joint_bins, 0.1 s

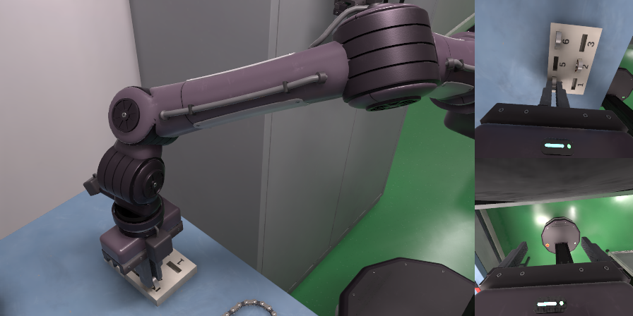R joints 157 0 -120 104 -39 57 -157, 370 64 221, 0 0 -100, 0 -100 0, 110. L joints -7 117 -29 76 -60 34 82, 323 679 43, -1 0 -100, 2 -100 0, 8. Torso joints 651. Camera -68 916 640, 52 -58 -64, -74 -67 1

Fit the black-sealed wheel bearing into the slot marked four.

128 128 128 128 128 128 128 255 128 127 128 128 128 127 128 0 128
